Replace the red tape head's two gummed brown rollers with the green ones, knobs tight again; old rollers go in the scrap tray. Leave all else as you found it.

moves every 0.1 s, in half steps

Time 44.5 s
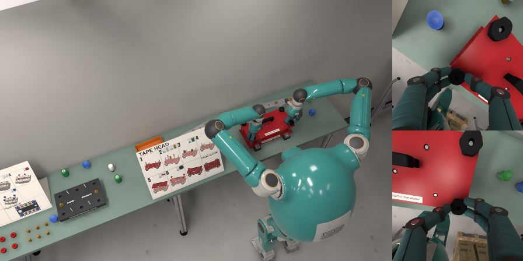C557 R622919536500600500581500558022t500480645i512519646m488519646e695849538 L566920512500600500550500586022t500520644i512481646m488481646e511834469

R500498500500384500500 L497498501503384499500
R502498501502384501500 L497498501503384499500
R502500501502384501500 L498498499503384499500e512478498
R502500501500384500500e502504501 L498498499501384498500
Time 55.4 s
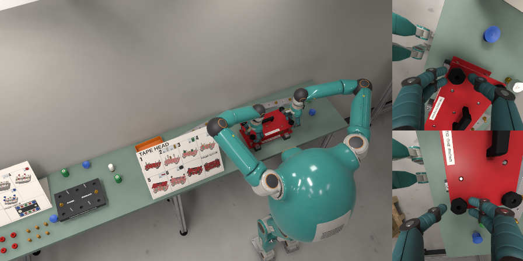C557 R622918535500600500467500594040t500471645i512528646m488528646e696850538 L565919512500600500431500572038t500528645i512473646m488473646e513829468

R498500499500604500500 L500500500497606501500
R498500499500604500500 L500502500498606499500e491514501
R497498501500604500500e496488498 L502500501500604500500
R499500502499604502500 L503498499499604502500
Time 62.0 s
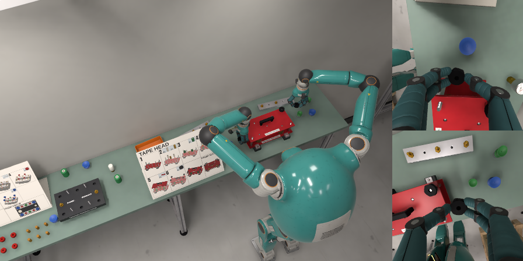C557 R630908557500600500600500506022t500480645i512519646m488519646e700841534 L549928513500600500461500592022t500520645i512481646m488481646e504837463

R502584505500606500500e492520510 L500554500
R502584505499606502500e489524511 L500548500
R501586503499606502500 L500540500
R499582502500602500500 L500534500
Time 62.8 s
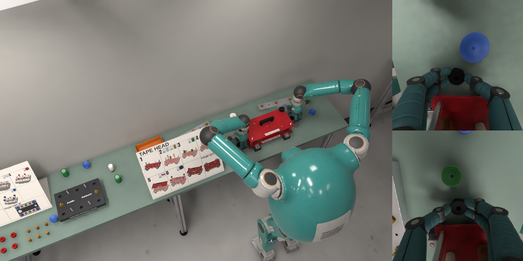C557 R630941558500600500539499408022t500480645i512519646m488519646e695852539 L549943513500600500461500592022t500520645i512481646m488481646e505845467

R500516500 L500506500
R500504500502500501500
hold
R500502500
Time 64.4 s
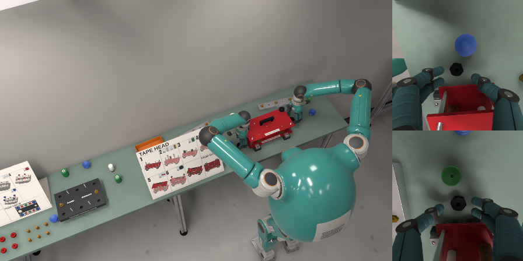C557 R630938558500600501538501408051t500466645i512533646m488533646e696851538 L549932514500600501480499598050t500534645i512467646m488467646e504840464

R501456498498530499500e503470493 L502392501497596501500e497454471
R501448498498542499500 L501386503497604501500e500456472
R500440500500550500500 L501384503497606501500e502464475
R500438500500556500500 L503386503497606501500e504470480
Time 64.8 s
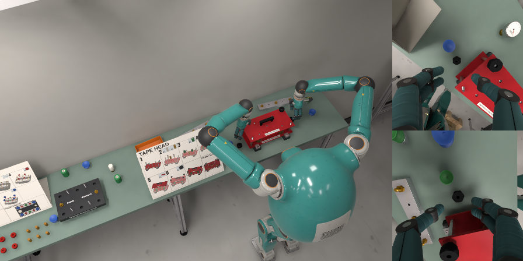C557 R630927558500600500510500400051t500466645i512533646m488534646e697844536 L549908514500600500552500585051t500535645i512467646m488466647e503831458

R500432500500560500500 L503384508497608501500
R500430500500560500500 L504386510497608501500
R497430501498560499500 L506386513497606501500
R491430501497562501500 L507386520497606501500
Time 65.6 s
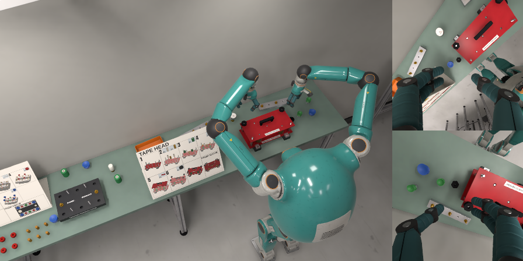C557 R626899558500600500432500427051t500466645i512533646m488534646e694831532 L553868525500600500589500455051t500535645i512467646m488466647e514825466

R439488508498560499500 L513590548499606502500e506556543
R444514505500556500500 L505612530500608500500e490564530
R457532504500552500500 L503614519500606500500e485566522
R477542504499546502500 L502610512500602500500e483564515
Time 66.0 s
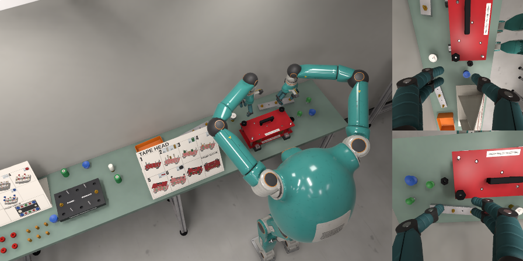C557 R613900560501600500406501466051t500466645i512533646m488534646e682830534 L555890534500600499521499402051t500535645i512467646m488466647e513838473

R491540501499538502500 L503600508500594500500e487556510
R498536499500530500500 L501584503500578500500
R500530500500524500500 L500564500500558500500
R500518500502514501500 L500534500500532500500
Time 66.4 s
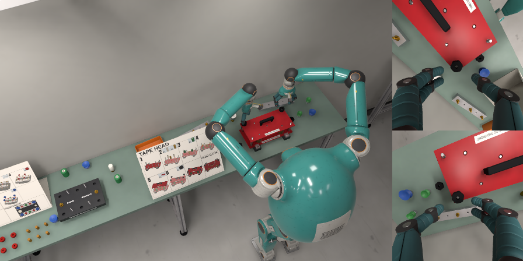C557 R612907560500600500400500490051t500466645i512533646m488534646e680832535 L555908535500600500464500407051t500535645i512467646m488466647e511848475

L500512500
hold
hold
R500528500t500504500i500496500m500496500 L500528500t500496501i500504501m500505500
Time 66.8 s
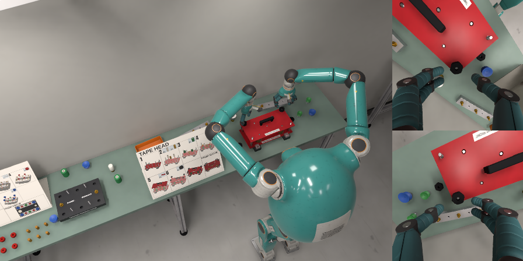C557 R612908560500600501400500492051t500466645i512533646m488534646e680832535 L555909535500600500459500409051t500535645i512467646m488466647e511849475

R502554501498500499500i500495500m500495500 L501552503
R503558499t500504500 L501556503t500496500i500505500m500505499
R500540500t500504500i500495500m500495500 L501540503t500495500i500505500m500506500
R498522499t500504500i500495500m500495500 L501522498t500495500i500506500m500505500
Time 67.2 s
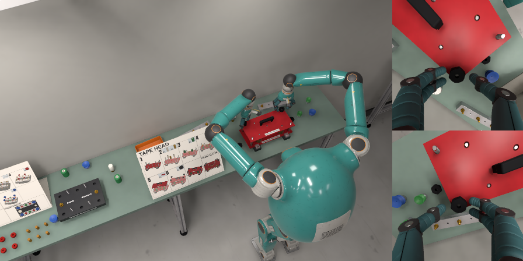C557 R613918560501600500400501492043t500469645i512529647m488529646e679837537 L555919535500600500459500409043t500531646i512471647m488471646e511854476

Rt500504500i500495500m500495500 L501508498t500495500i500505500m500505500
Rt500504500i500495500m500495500 Lt500495500i500505500m500505500
Rt500504500i500495500m500495500 Lt500495500i500505500m500505500
R502500501t500504500i500495500m500495500 Lt500495500i500505500m500505500
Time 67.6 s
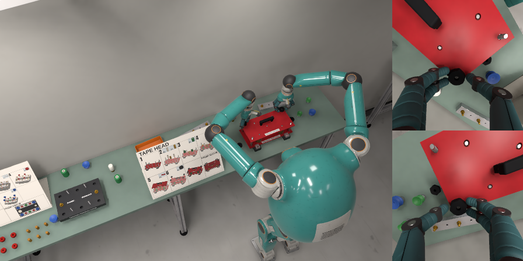C557 R612920560500600500400500492031t500475645i512523646m488523646e679838537 L556920535500600500459500409029t500524646i512477647m488478647e511855476

Rt500504500i500495500m500495500 Lt500495500i500505500m500505500
Rt500504500i500500501m500495500 Lt500499500i500505500m500501500
R500500500500492500500t500504501i500501500m500501500 L500500500500492500500t500492497i500507498m500507498
R500500500500452500500t500507498i500493498m500494498e503500499 L500500500500452500500t500475488i500519492m500520492
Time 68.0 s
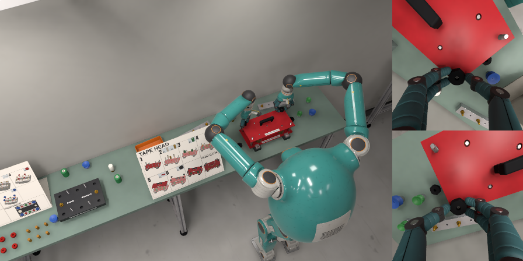C557 R612920560500600500400500490026t500478646i512522647m488521647e679838537 L556920535500600500461500408024t500521646i512481647m488479647e511855476

R500500500500408500500t500522490i500479492m500481493 L501500498502408501500t500462477i500530485m500531485
R499500502500386500500t500530483i500472488m500473488 L503498499503386499500t500467482i500525488m500526488
R499498502500380500500t500531482i500473488m500472487 L502498501503380499500i500526488m500527488e502488501
R500498500502380501500t500534479i500470486m500470485 L502498501503380499500t500464479i500529486m500530486
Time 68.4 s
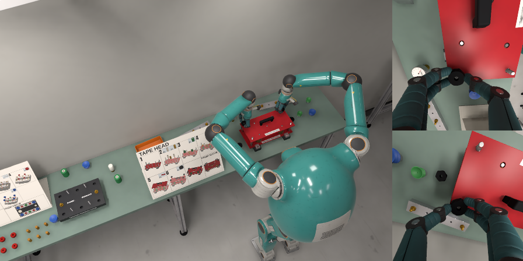C557 R612920560500600499435500424021t500481644i512519646m488519646e680841538 L556921535500600500536500407021t500519644i512482646m488481646e511853476

R498498499502380501500t500537476i500467483m500467483 L502498501503380499500t500461475i500532483m500533483
R498498499500380500500t500538474i500466482m500465482e501508503 L500498500501380498500t500460473i500534482m500535482
R498498499500380500500 L500498500501382498500e506486500
R499498497502382501500 L500498500503382499500t500460474
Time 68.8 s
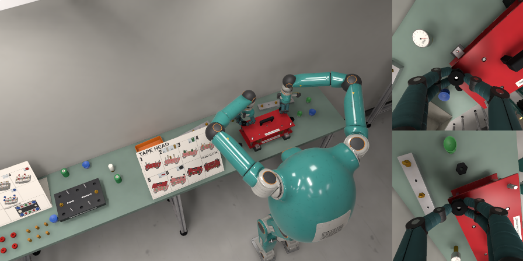C557 R612920561500600499518499402020t500482644i512519646m488519646e681843539 L556921536500600500595500469020t500518644i512482646m488481646e512851476

R499498497502382501500 L500498500502380501500
R501498498502380501500 L500498500501380498500
R501496498502380501500 L500498500501380498500
R501496498502380501500 L500498500503380499500e504482500
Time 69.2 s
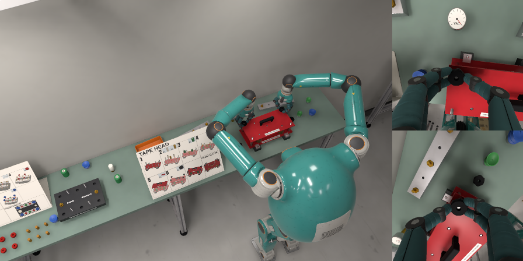C557 R612920560500600499588500452020t500481644i512519646m488519646e682847540 L556921536500600500584500554020t500519644i512482646m488481646e513849477

R501498498502380501500 L501498498503382499500
R501498498502382501500e504504502 L501498498503382499500
R503496499502382501500 L501498498503380499500
R503496499502380501500 L501498498503380499500
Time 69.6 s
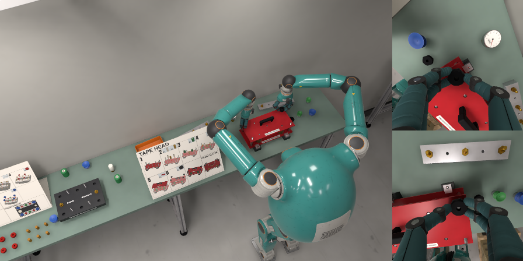C557 R612920560500600500593500537020t500481644i512519646m488519646e682848540 L555920536500600500512500599020t500519644i512482646m488481646e514846477

R503496499502380501500 L501498498503382499500e505482498
R503496499500382500500 L501498498503382499500
R504496500499382502500 L501498498503380499500
R504496502499380502500 L503496499503380499500
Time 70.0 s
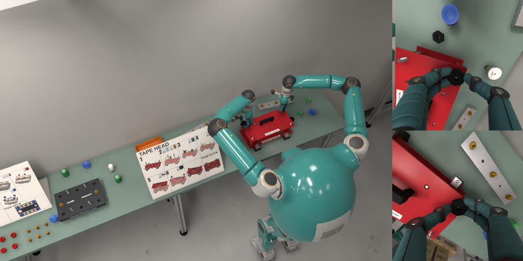C557 R612920560500600500531500595020t500481644i512519646m488518646e683851541 L555920536500600500430500572020t500519644i512482646m488481646e514843476

R504496502500380500500e504504500 L503496499503382499500
R502496501500380500500 L503498499502382501500
R502496501500380500500 L503498499502380501500e511476500
R502496501500380500500 L503496499502380501500
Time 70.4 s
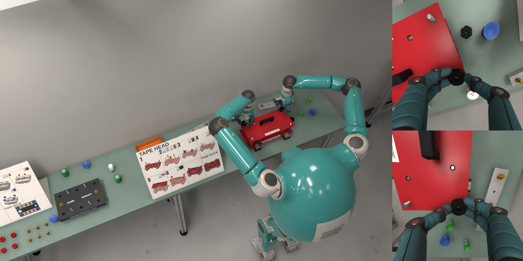C557 R612920560500600500455500589020t500481644i512519646m488518646e684853541 L555920536500600499400500503020t500519644i512482646m488481646e516840476

R501496503500390500500e502502501 L503496499502388501500
R501496503500430500500 L502496501502430501500
R502496501500474500500 L502496501502474501500
hold
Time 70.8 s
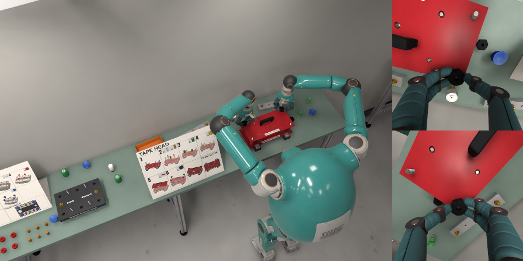C557 R612920560500600500410500544020t500481644i512519646m488518646e684853541 L555920535500600500418500443020t500519644i512482646m488481646e517837476

hold
R500498500500502500500t500531483i500474489m500473488 L502498501500502500500t500468483i500527488m500527488
R500498500500504500500t500511496i500491497m500490497 L502498501500504500500t500488496i500510497m500510497
Rt500499500i500501500m500501500 Lt500501500i500499500m500499500
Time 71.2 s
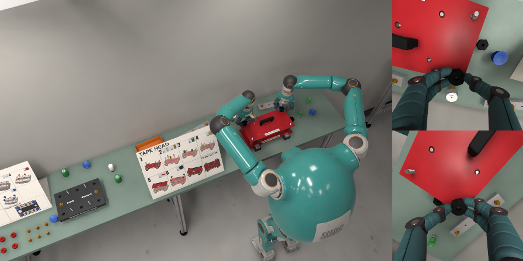C557 R612920560500600500411500545021t500481644i512519646m488519646e684853541 L555920535501600500418501442020t500519644i512482646m488481646e517837476

R502498501498504499500t500498500i500502500m500502500 L502498501499504502500t500502500i500498500m500498500
R502498501498508499500t500498500i500503500m500503500 L500498500499510502500t500502499i500497500m500497500
R500500500500520500500t500497500i500503500m500503500 L500500500500520500500t500502499i500496500m500496500
R499500497500556500500t500493500i500507500m500507500 L499500502498556499500t500506500i500492500m500493500
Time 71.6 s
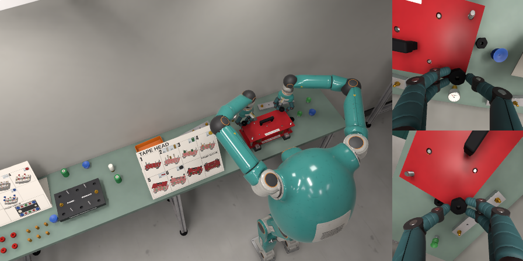C557 R613919560500600500415500552028t500477645i512523647m488522647e684853541 L556920535500600500414500450028t500523645i512479647m488478647e517837476

R499500497500594500500m500506500 L497500501497596501500t500508501
R498500499500614500500t500496501i500504500 L497500501499614502500
R498500499498618499500e497488497 L500500500499616502500t500502500m500499500
R498498499498618499500 L500500500497618501500t500499500
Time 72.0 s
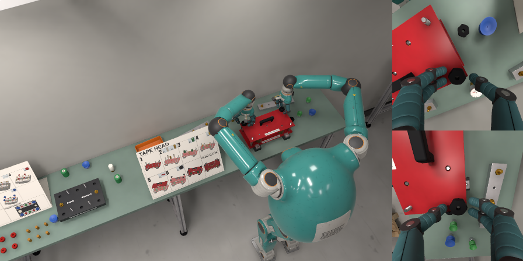C557 R612920560500600500475500597040t500471645i512528647m488528647e684852541 L555920536500600500403500524041t500530645i512472647m488472647e515841476

R498498499500618500500 L501498503497618501500
R498502499500616500500 L502504501497616501500
R499500502500616500500e498488499 L502500501499618502500e496508500
R499498502500618500500 L502498501499618502500
